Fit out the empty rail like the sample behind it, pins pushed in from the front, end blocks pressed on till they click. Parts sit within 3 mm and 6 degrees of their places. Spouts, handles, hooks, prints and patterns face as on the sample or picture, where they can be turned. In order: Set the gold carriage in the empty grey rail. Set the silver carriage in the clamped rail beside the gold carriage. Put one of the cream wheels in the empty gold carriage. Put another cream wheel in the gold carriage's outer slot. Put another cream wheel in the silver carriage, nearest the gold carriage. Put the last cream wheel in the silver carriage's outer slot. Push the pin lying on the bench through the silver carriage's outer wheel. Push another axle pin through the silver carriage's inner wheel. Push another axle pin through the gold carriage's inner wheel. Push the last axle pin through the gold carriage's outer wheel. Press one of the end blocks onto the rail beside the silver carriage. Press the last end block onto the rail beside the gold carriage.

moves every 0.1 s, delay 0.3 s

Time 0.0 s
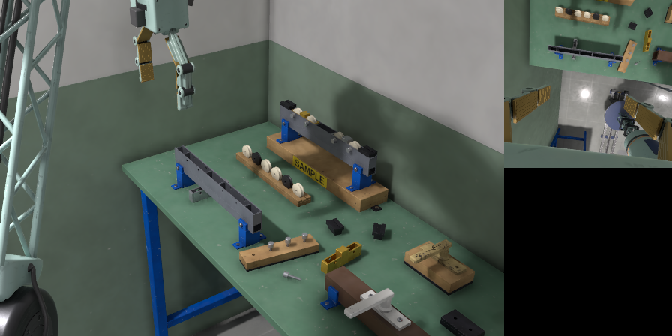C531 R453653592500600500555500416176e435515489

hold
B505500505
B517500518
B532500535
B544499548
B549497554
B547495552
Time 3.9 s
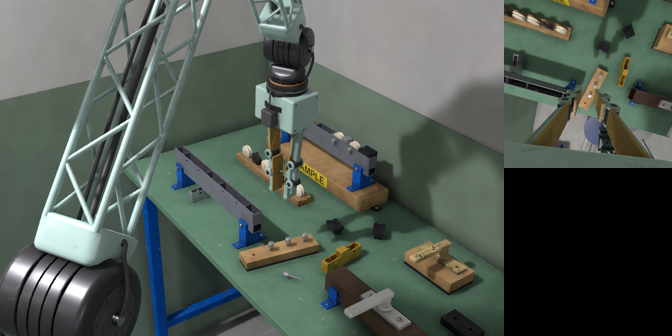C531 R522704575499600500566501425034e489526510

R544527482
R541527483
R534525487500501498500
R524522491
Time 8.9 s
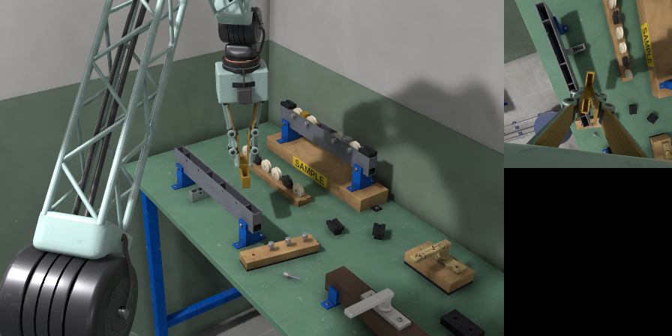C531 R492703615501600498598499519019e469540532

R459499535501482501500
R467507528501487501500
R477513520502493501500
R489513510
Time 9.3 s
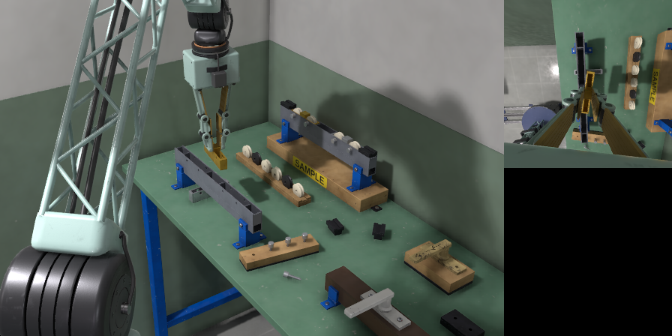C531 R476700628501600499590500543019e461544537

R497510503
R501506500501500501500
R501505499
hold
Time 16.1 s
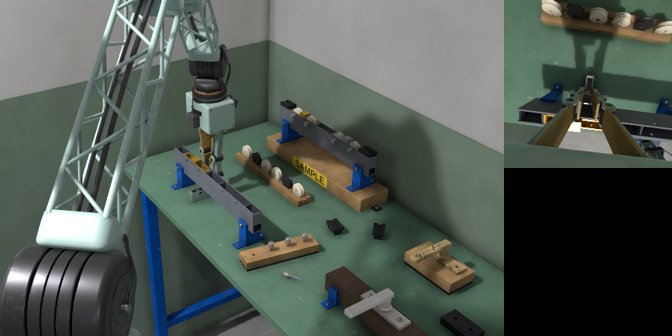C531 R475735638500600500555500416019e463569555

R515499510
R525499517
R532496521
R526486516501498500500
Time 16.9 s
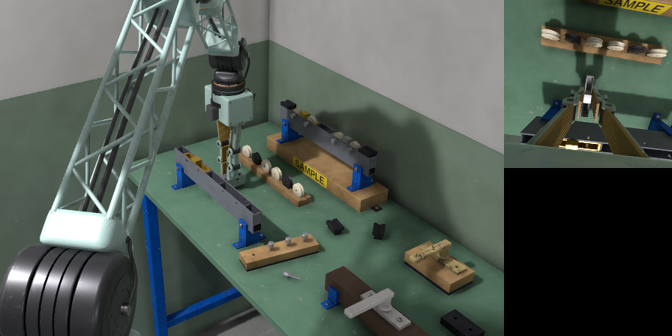C531 R488733646499600498556499417019e470575557

R498469501499481500500
R498470500499481500500
R499470497499481500500
R499472493500481500500
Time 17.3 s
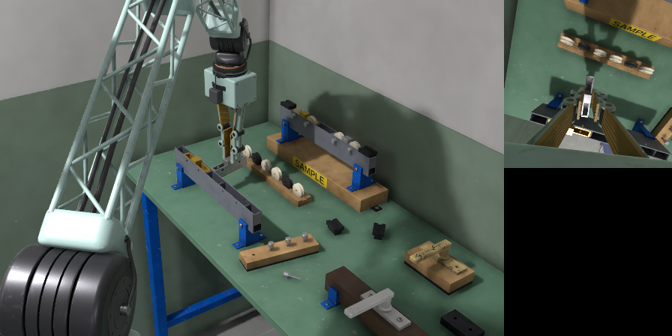C531 R488719647500600500572500430019e469567552

R500473488500481501500
R500478482499481501500
R500482477499481500500
R500488474499482500500
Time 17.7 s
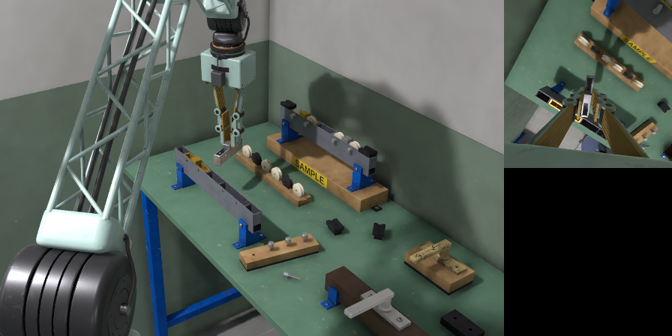C531 R488707646501600500589500454019e468559548

R501491472499482500500
R501497471498481500500
R500500470498481500500
R500501470498481500500
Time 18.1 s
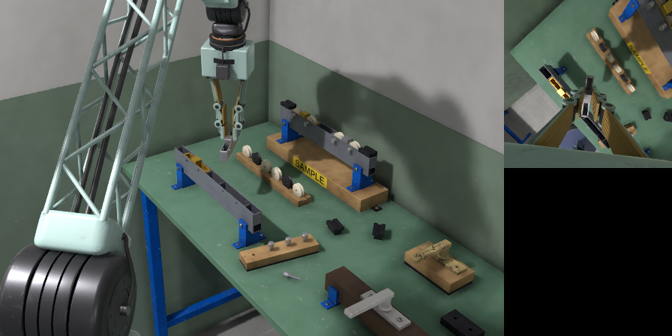C531 R488699637500600501598500481019e468549540

R501502469498481500500
R501502470499481500500
R501503469499481500500
R501503469498482500500
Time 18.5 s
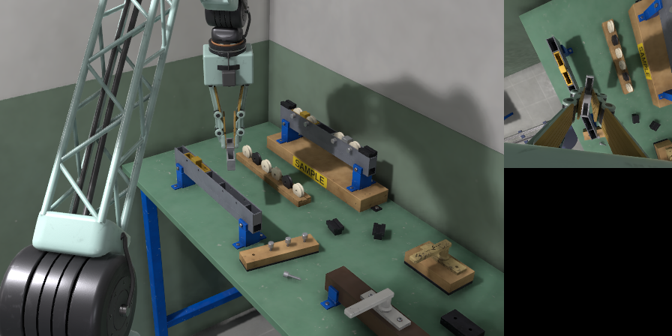C531 R488699623501600501599499513019e468539532

R501506470498482500500
R502508472498484500500
R501509474499487501500
R501510483499492501500
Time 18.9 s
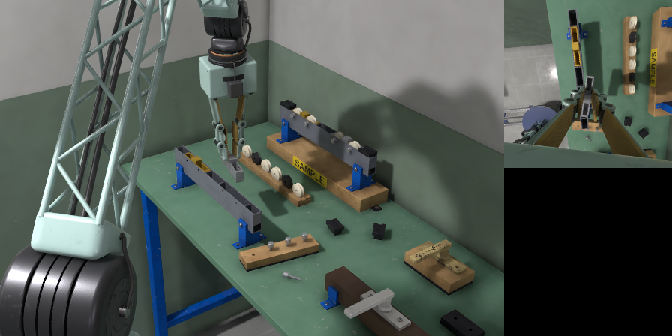C531 R489700611501600501593499537019e468534527

R501508493
R500506499
R500504500
R500502500
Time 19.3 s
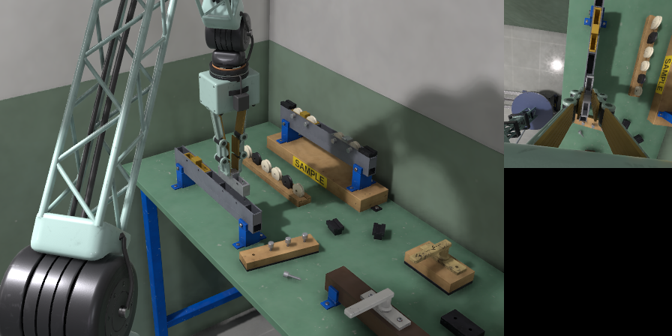C531 R489704601500600501584499555019e470531524

hold
hold
hold
R500506500500500499500
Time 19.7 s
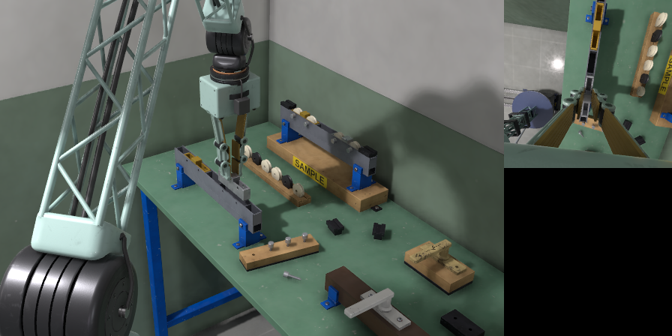C531 R489706600500600500584500555019e470533525

R500512500
R500518500500501499500
R500517500
R500516500
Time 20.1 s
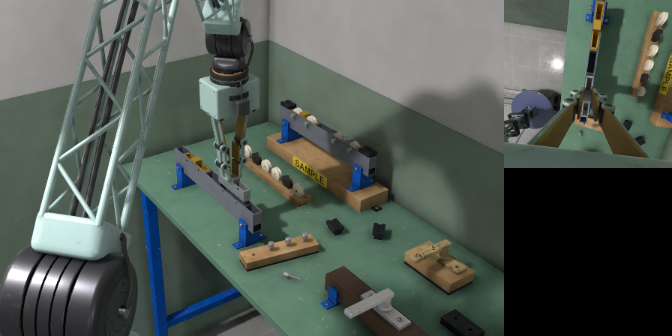C531 R489708600500600500584500555019e470533525

R500514499
R500508500
hold
hold
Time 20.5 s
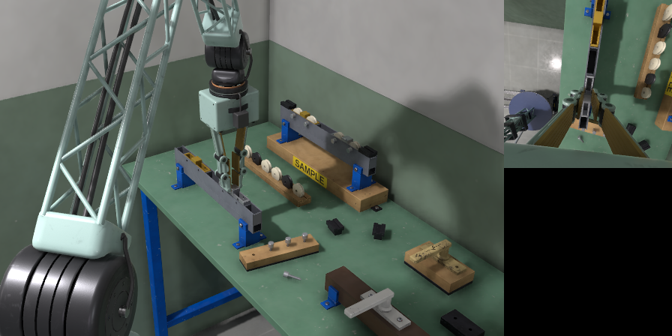C531 R489715600501600500584499554019e471537529

R500500500500500500513
hold
hold
hold
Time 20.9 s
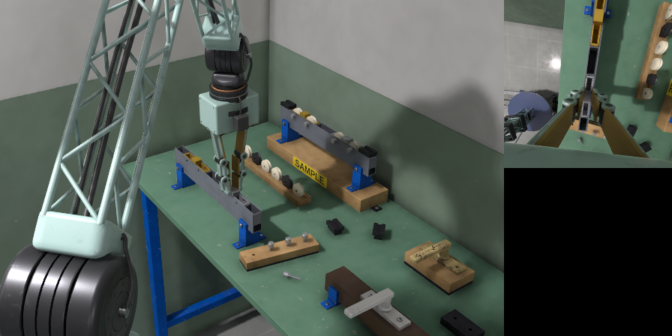C531 R489716600501600500584499554019e471538530

hold
hold
R500493500500500500495
R501488502
R507487512
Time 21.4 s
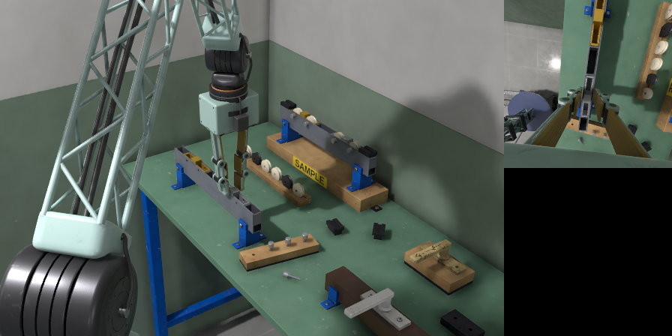C531 R489717600501600500584499554032e471538530

R515493525
R523500538
R527503545
R529506548
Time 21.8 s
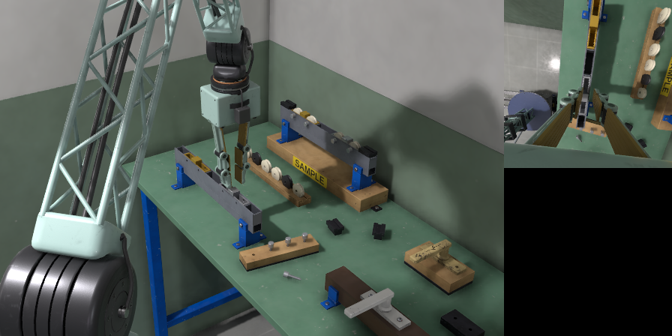C531 R491712604501600500584499554027e471537529

R529507548
R529508549
R529509549
R528511548
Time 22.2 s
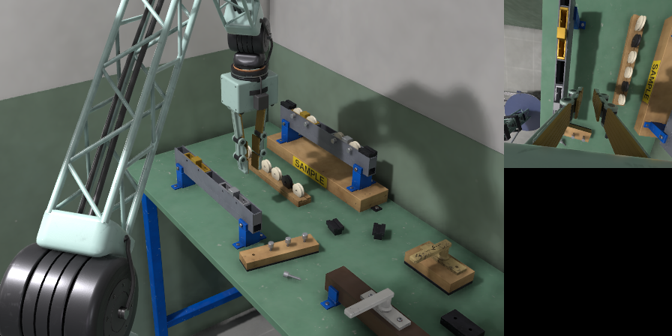C531 R503713623500600498584501554027e477549538

R527514545
R522519536
R516522526
R508518514503501499500
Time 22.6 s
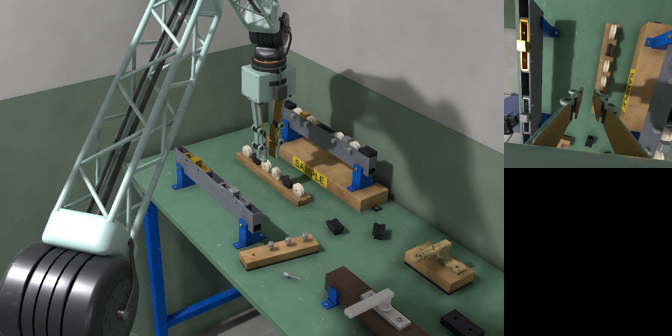C531 R515717643500600498584501554027e484567548

R503512506
R500507501
R500505500
R500504500
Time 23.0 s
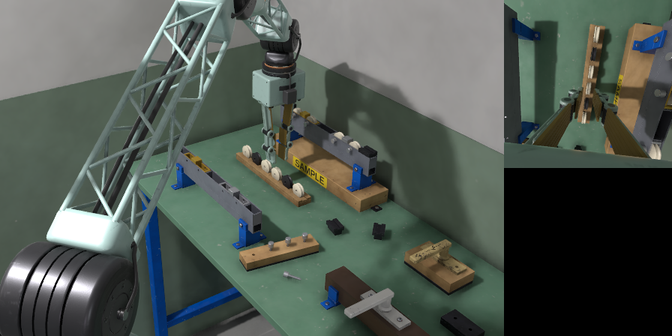C531 R520724652500600498585501553027e488582555

R500501500
hold
hold
R500508500
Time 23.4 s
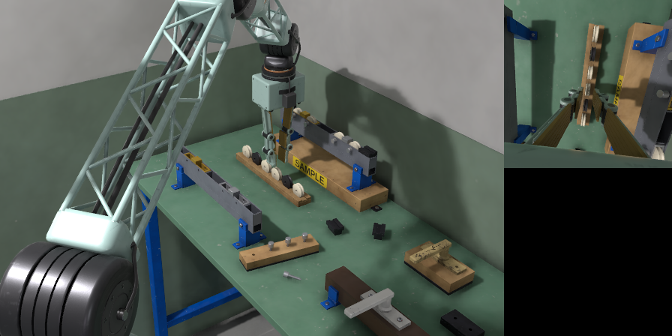C531 R520726652501600500585500553027e488582556

R500516501
R500519501
R500513500
R500506500
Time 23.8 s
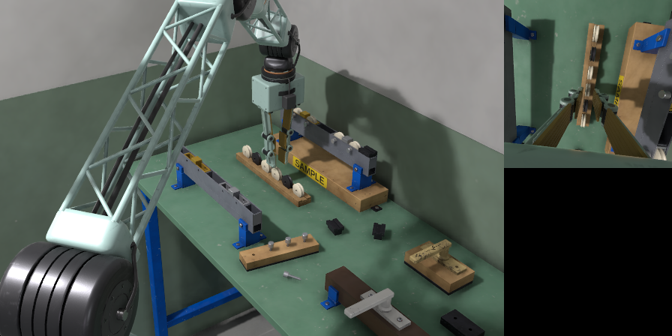C531 R520728652501600500585499553027e488583556

hold
hold
hold
R500500500500499501481
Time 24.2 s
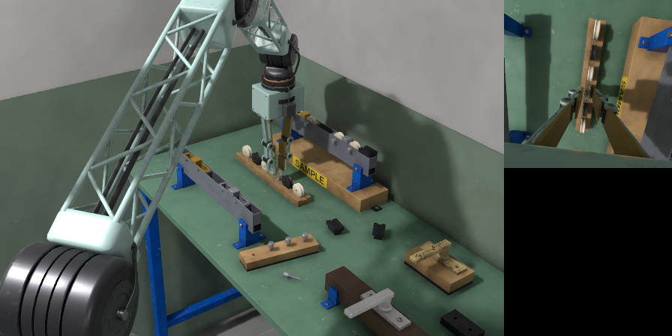C531 R520733653501600500585500553027e488586557

hold
R500500500500500500500
hold
R500500500
hold
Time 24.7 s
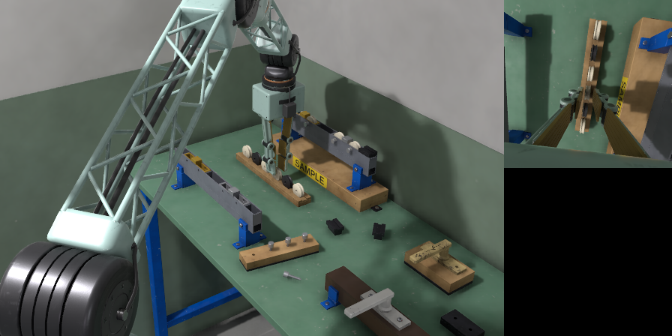C531 R520733653500600500584500554022e489587557

R500499500
R500493500
R498486499500500500504
R489477495
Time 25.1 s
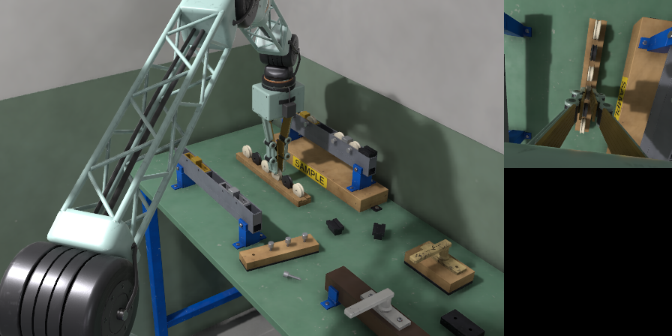C531 R520733653500600500584500554012e489587557

R478472491
R467471486
R459474483
R455477481
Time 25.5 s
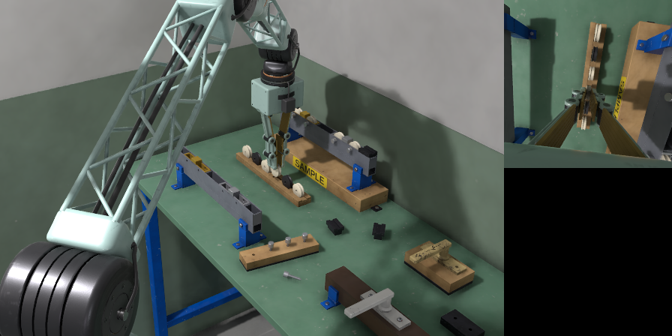C531 R519728652500600501584500554012e487582555

R455478480
R455480480
R454480481
R454481481
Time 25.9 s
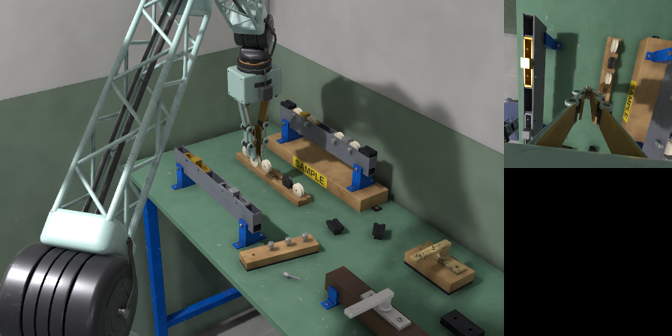C531 R502717645501600502584498554012e477565549

R455483481498499501500
R461489483
R470495487
R483503493
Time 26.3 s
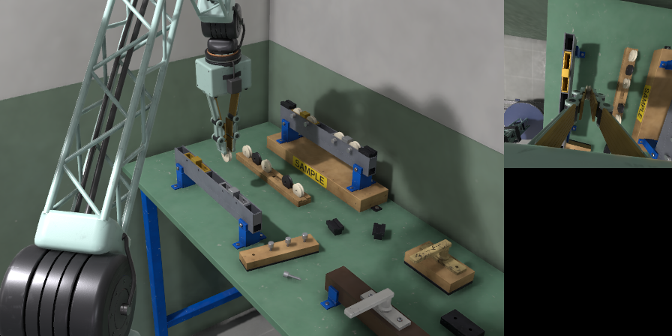C531 R483708636501600502584498554012e465552543

R493506498
R499507500
R500505500
hold
